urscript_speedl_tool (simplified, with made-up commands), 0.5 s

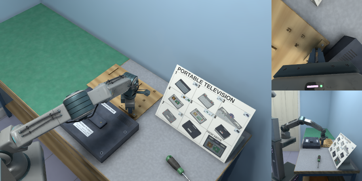R -38 1253 969, 0 100 0, 3 0 -100, 8. Base. Camera 1286, -1 75 66, 100 1 0

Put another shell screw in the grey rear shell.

speedl(in_tool([-0.005, 0.017, -0.069, 0.00, 0.00, -0.35]), a=5)
rq_move(255)
set_base([0.000, 0.000, 0.000])
